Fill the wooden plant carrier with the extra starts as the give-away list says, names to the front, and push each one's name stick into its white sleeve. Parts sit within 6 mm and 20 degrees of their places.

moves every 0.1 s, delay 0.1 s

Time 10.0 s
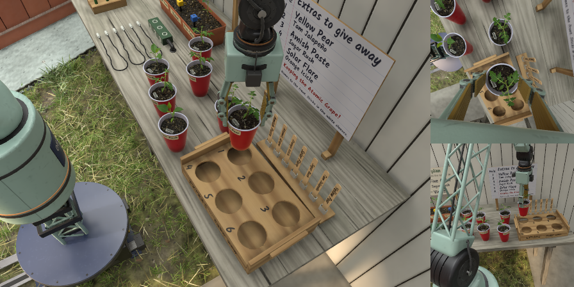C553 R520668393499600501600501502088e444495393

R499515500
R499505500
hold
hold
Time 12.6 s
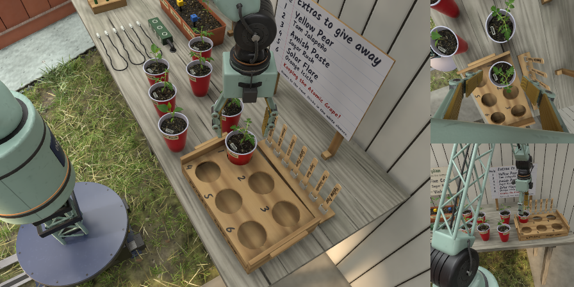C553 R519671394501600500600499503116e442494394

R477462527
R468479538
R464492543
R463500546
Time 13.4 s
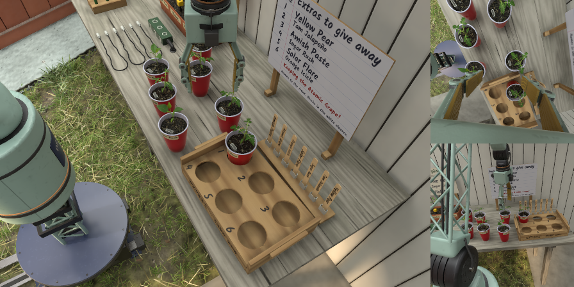C553 R492658426502600499600498503116e420481411

R461503546
R461502546502499502500
R462502545
R462503545
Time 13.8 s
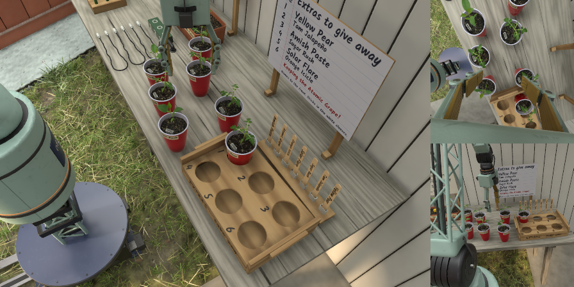C553 R479659443502600498600498503116e411478420

R462503546
R461503546
R462502546
R462504545
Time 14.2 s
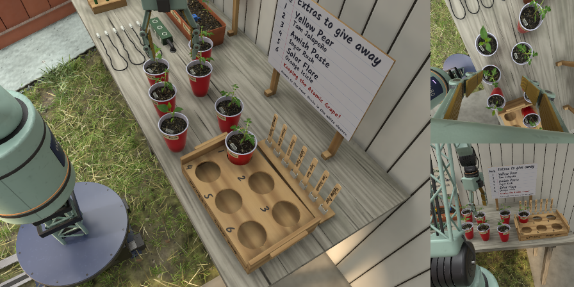C553 R461660463502600498600498503116e404477430

R463507544502499502500
R468513538
R475518529
R485517516
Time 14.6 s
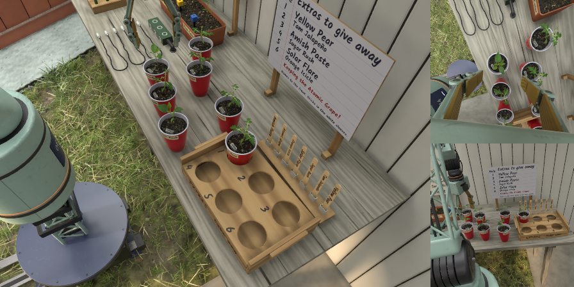C553 R450663478502600498600498504116e400479441

R493513507
R498507502
hold
R500500500
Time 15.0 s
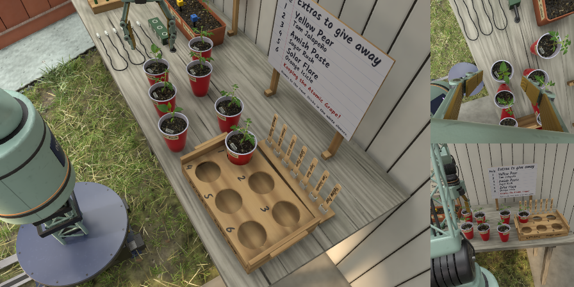C553 R447668481500600499600500504116e402480443

hold
R500502500
R500508500
R500517500
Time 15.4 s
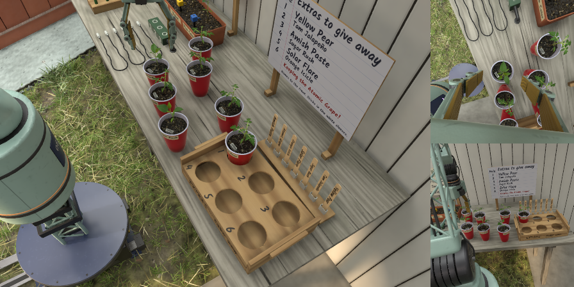C553 R447668481500600500600500504116e403481443

R501531500
R500540500
R500536500
R499524500
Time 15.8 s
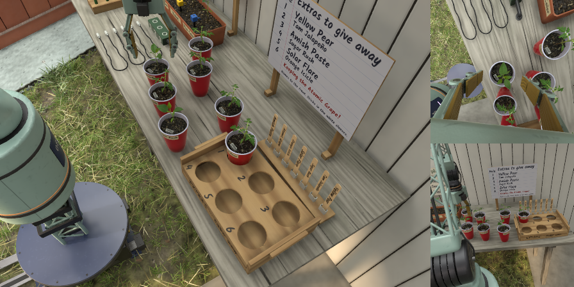C553 R447683481499600500600501504116e413489452

R499511500
R500504500
hold
hold
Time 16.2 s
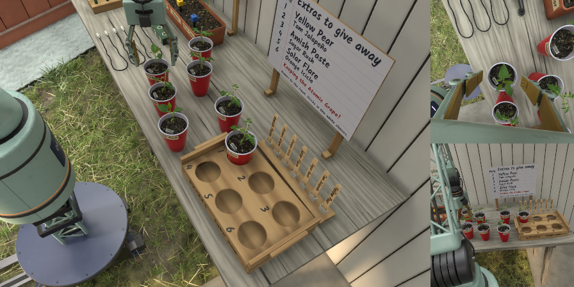C553 R447686481500600500600500504116e415491454

R500504500
R500508500
R500513500
R500516500
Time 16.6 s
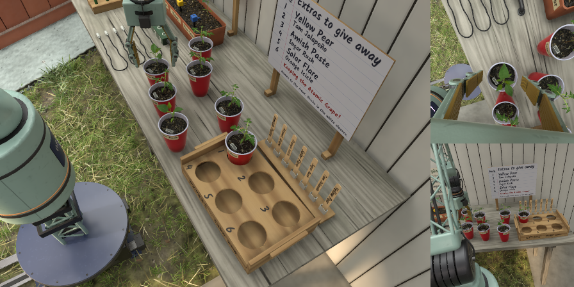C553 R447689481500600500600500504116e417492455

R500515500
R500511501
R499505500
hold
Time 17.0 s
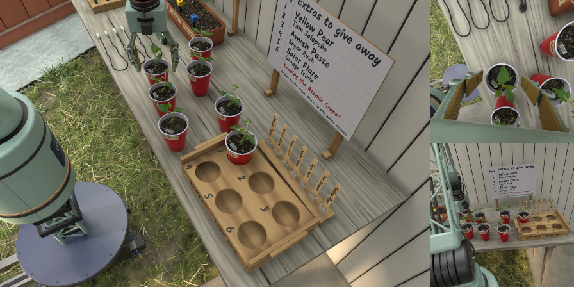C553 R447693481500600500600500504116e421496458

hold
R500500500500500500468
hold
hold
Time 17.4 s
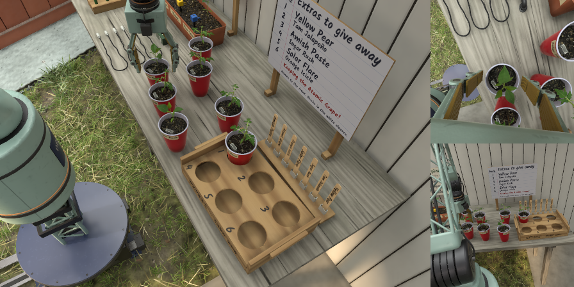C553 R447693481500600500600500504116e421496459

hold
hold
hold
hold
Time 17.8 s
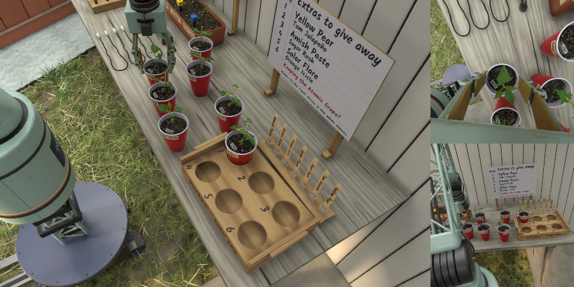C553 R447693481500600500600500504089e421496459

R500500500500500500493
R500500500500500500504
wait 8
R500492500
R500482500
R500465499
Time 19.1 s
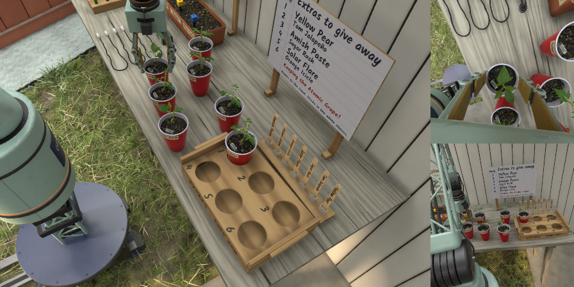C553 R447690481500600500600500504089e419494457

R501452500
R500443499
R501441500
R503442497
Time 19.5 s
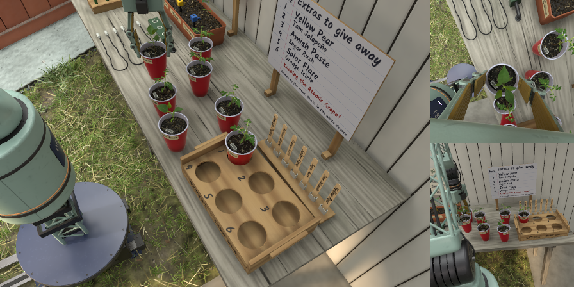C553 R447666480500600500600500504089e403481443

R506442493500501500500
R511444485
R516448479500502501500
R523456472499502501500
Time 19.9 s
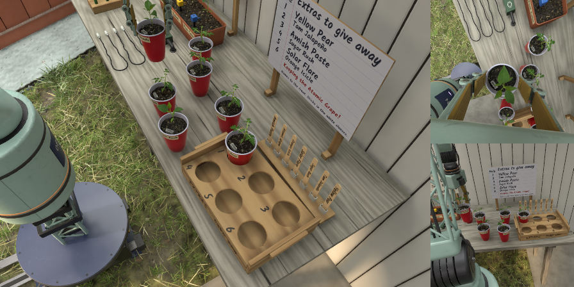C553 R451646475500600501600500503089e389472427

R529463465499502500500
R533473459498502500500
R535481455498503499500
R537491454
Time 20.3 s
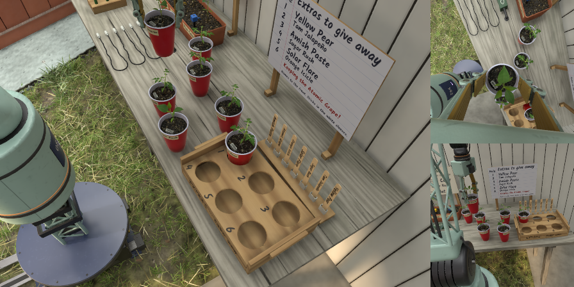C553 R465633457499600502600501499089e388469416

R537496452498502499500
R538499452498502499500
R538500452497503499500
R538500452497502498500
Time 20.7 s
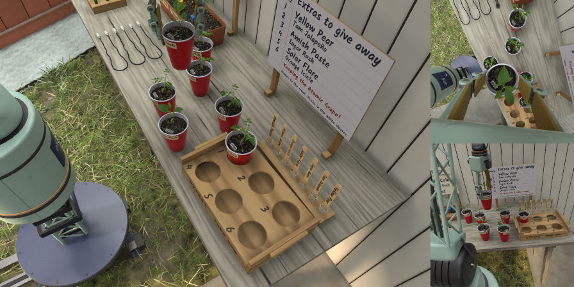C553 R480632438498600502600502496089e395471410

R538499452497502498500
R537500452498502498500
R538500452498502498500
R538500452498502498500
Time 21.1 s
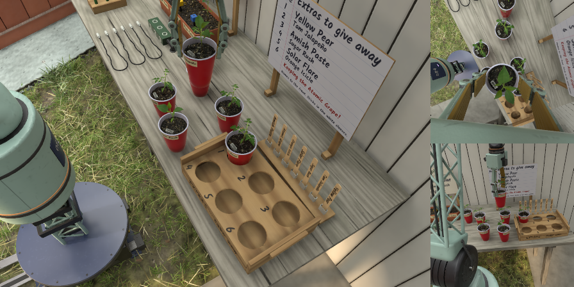C553 R494632421499600502600501495089e404473404

R538500452498503499500
R538500452
R538500452497502499500
R537500452497502498500
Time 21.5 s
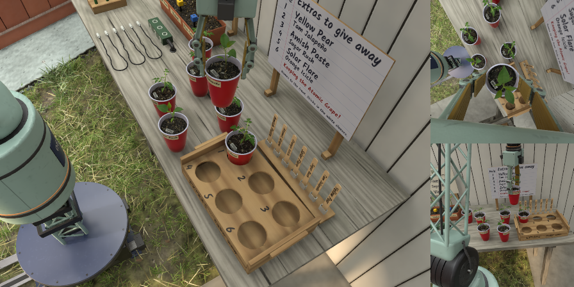C553 R511631399498600501600502491089e415478396

R538500452498502498500
R538502452498502498500
R538506453499502499500
R534517456498502499500
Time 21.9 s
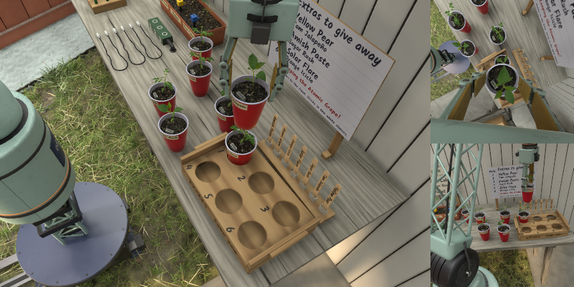C553 R524632382498600502599502489089e426484388

R531528459498502498500
R524543470498502498500
R516552480498502498500
R508558490
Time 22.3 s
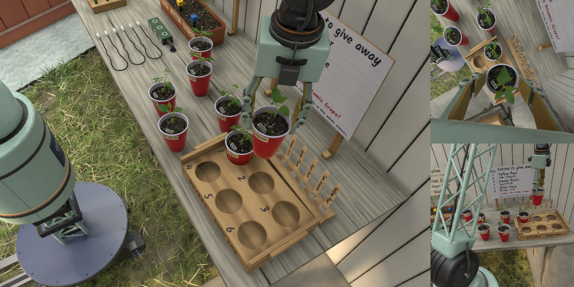C553 R535651369498600501599502486089e441494381

R502558496499501498500
R500553500
R500545501
R500530500
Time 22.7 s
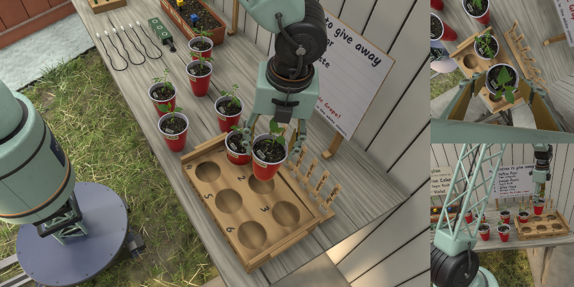C553 R535669369500600500599501485089e451502380

R499517500
R499506500
hold
hold
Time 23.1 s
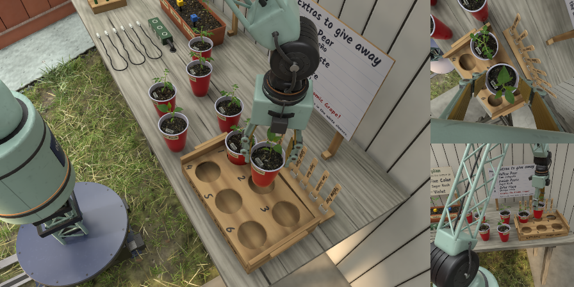C553 R535674369500600500599500485089e454504379

R500507500
R501516500
R501530500
R500537500
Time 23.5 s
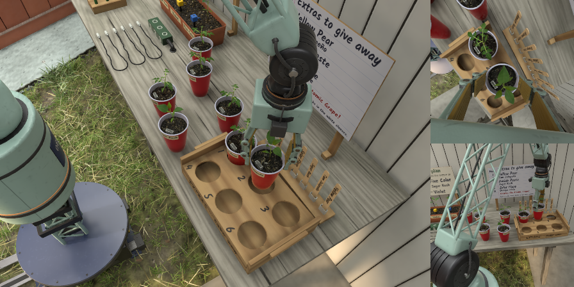C553 R535682369499600500599501485089e457508379

R500534500
R499524500
R499512500
R500506500500500499527
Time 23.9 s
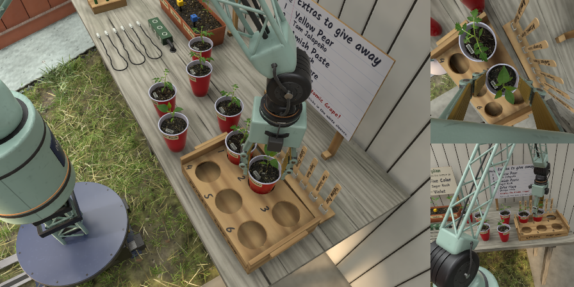C553 R535691369500600500599500485089e463513378

R500501500500500500500
hold
hold
hold
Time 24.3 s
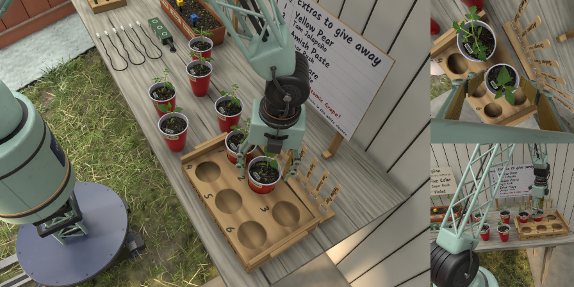C553 R535692369500600500599500485116e463514378

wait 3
R500493500
R500483501
R500467501
R500455500500500500530
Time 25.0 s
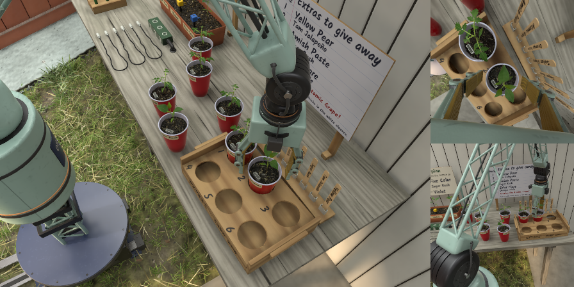C553 R535687369500600500599500485116e460510379

R499446500
R496445503
R487452513
R476462525
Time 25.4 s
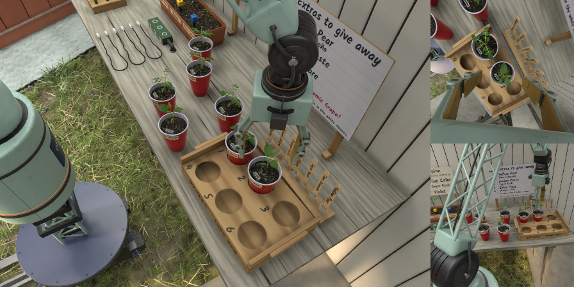C553 R534666370501600500599499485135e446498381

R467478535
R461491539
R459500541
R459501542
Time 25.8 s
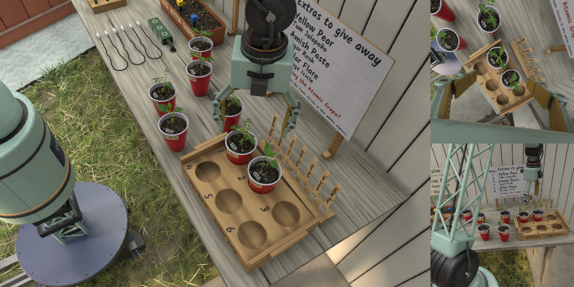C553 R518658386502600499599498485146e434488390

R459502542
R459502542
R458502541
R459503541
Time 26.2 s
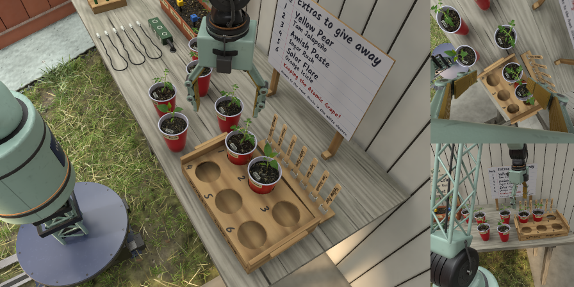C553 R503658401502600499599498485146e424483399

R459503542
R458502542
R458502542
R458502541
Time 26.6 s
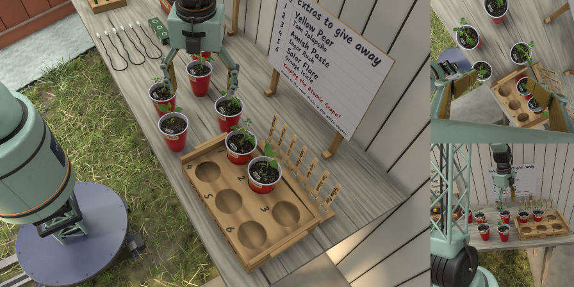C553 R486659418502600499599498485146e415478408

R459503541
R459503541502499502500
R459504542
R460507540
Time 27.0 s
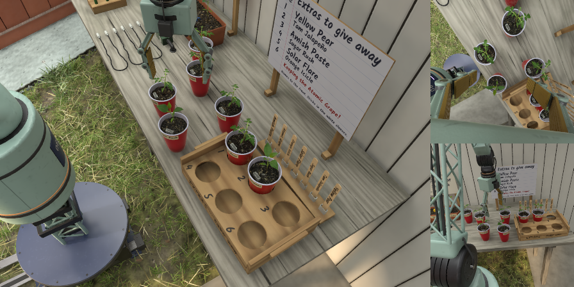C553 R467660437502600498599498485146e407476416

R466512534
R474517526
R485517515
R494513507
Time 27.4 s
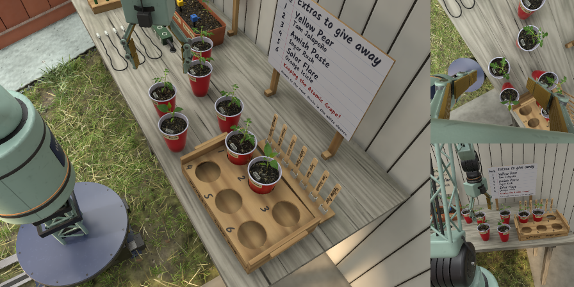C553 R456665447502600498599498486146e406477424

R499507501
hold
hold
hold
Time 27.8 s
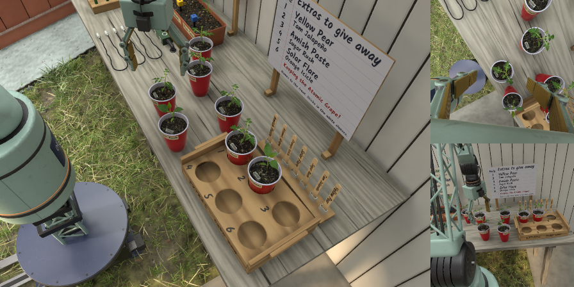C553 R456668448500600500599500486146e408478425

R500508501
R500517500
R500532500
R500540500
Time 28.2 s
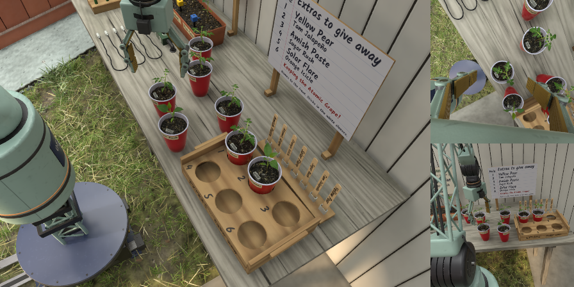C553 R456674448500600500599500486146e414481428

R500537501
R500524500
R499510499
R500503500
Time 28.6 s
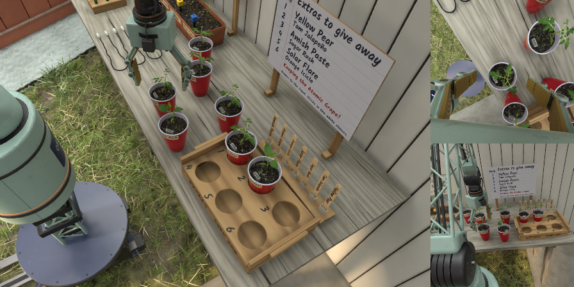C553 R456686448500600500599500486146e425488433

hold
hold
R500504500500500500470
R500509500
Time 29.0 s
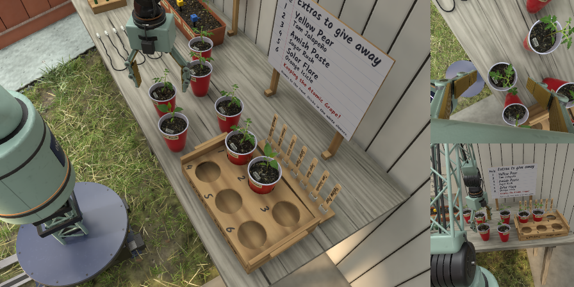C553 R456686448500600500599500486146e425488433

R500514500
R500516500
R500514500
R500510500
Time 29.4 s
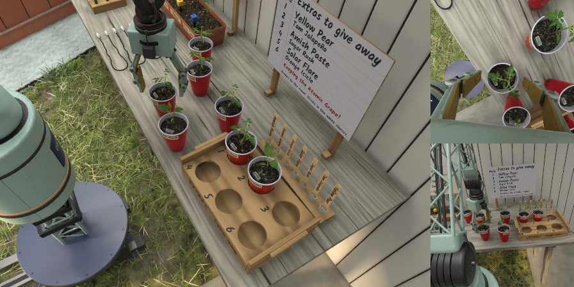C553 R456691448500600500599500486116e431493436

R500505500
R500502500
hold
R500500500500500500468
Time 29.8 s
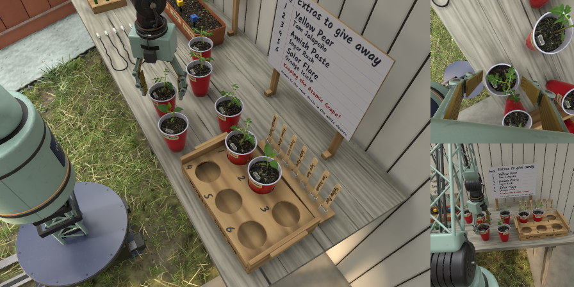C553 R456693448500600500599500486116e432494437

hold
hold
hold
hold
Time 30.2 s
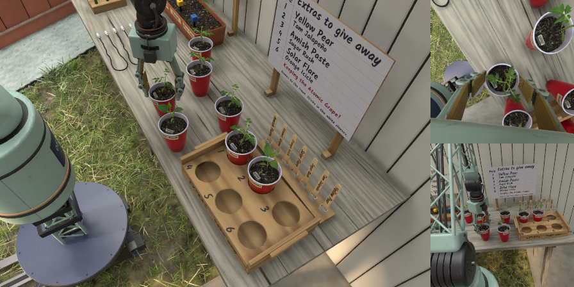C553 R456693448500600500599500486089e432494437

hold
hold
R500500500500500500493
R500500500500500500504
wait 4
R500492500
R500483500
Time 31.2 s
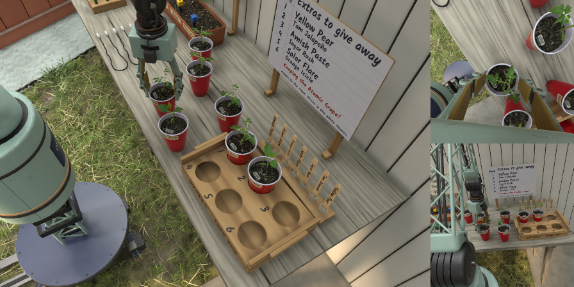C553 R456693448500600500599500486089e431493436

R500467500
R500454500
R500444499
R501443498
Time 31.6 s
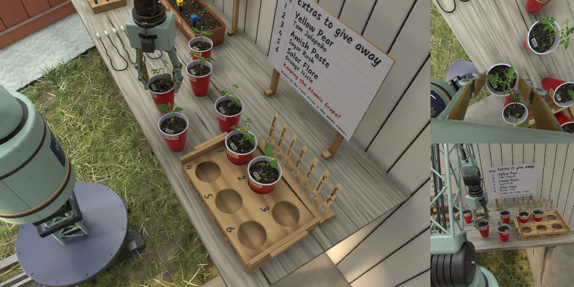C553 R456678448500600500599500486089e415482428

R504444495
R508444491
R514447485
R520451479
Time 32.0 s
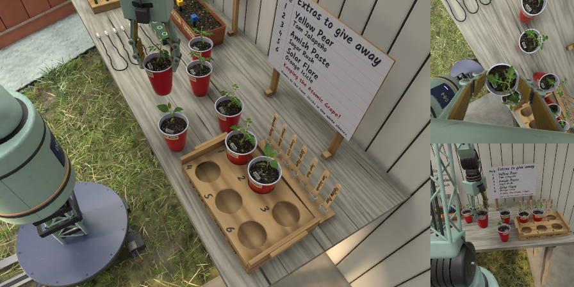C553 R459652445500600501599500486089e396472416

R527459471499499500500
R532466465
R536476461
R537483459498499500500
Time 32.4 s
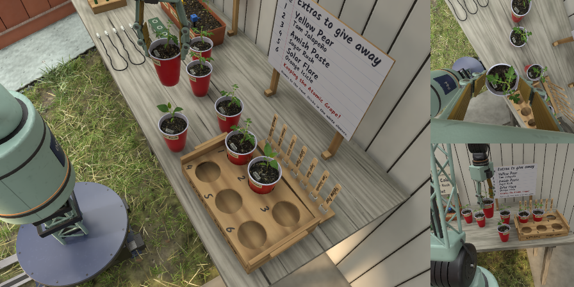C553 R471637432499600502599501487089e391469407

R539491457
R539495456
R540498456498500498500
R539498456498499498500
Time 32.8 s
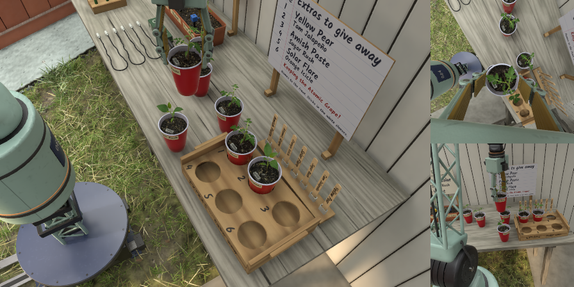C553 R485634416498600502599502488089e400472401

R540499456
R541499455
R541499456
R540499456498499498500
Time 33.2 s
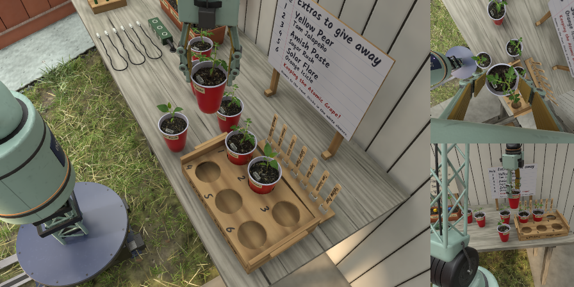C553 R503633396498600502599502489089e411476394

R540499456
R540499455498499498500
R540499455
R540499456498499499500
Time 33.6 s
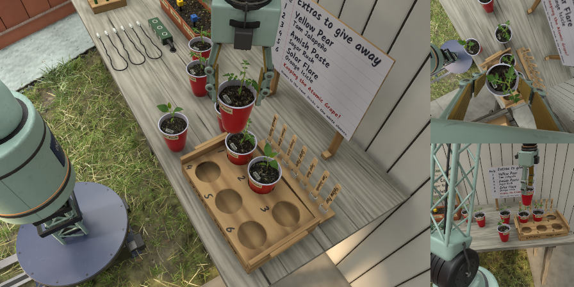C553 R519633378499600502600501491089e423482386

R540499456
R540500455
R540502455499499498500
R540506456
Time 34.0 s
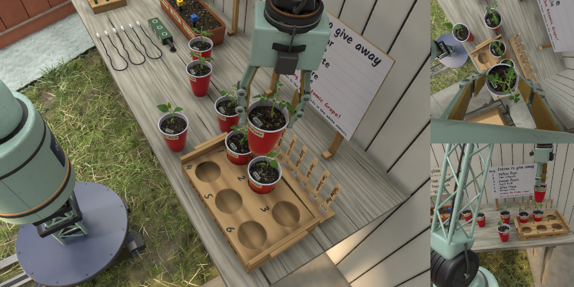C553 R533632363498600501600502491089e435490378

R537517459
R532530464498499498500
R524544474
R516552484
